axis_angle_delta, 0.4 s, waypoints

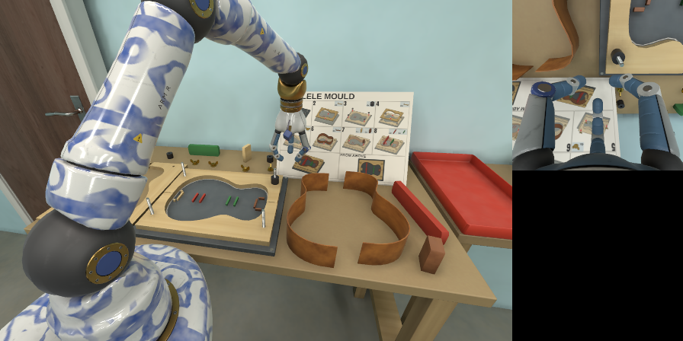R 567 -211 123, 11 1 -99, 49 87 6, 41, tips 0 -28 146, 25 14 146, -24 14 146. Base. Camera -98 -261 463, 84 20 -51, 21 -98 -4

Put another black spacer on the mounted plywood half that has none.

position: 0.0 0.1 0.0; gripper: 4.1; thumb: 0.0 0.0 0.0; index: 0.0 0.0 0.0; middle: 0.0 -0.1 0.0
base: 2.2 -4.2 -0.1
